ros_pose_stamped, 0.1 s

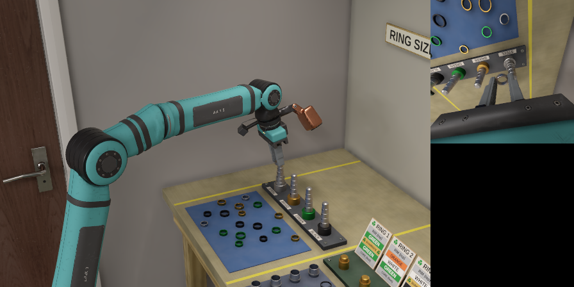R 787 244 133, 20 0 -98, -3 100 0, 24. Camera 71 -1310 999, 29 86 -43, 94 -33 -4
pose: {position: {x: 0.7873, y: 0.2440, z: 0.1330}, orientation: {x: -0.015, y: 0.995, z: -0.001, w: 0.102}}
gripper: {position: 0.0244}

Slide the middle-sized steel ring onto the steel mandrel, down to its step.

pose: {position: {x: 0.8030, y: 0.2675, z: 0.1331}, orientation: {x: -0.015, y: 0.994, z: 0.002, w: 0.104}}
gripper: {position: 0.0145}
